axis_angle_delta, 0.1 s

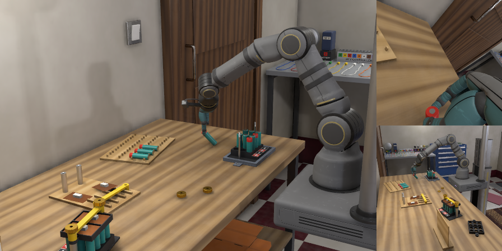R 542 -99 54, 2 0 -100, 49 -87 1, 6, tips 13 25 104, 14 51 105, 6 37 53. Base. Camera -227 1263 573, 50 -81 -30, -86 -52 -3

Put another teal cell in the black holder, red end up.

position: -0.3 0.0 1.6; rotation: 0.49 -0.87 0.03 16.3; gripper: 0.0; thumb: 0.1 1.1 -0.3; index: 0.1 -1.1 -0.3; middle: 0.0 0.0 0.0
base: 0.0 0.0 0.0
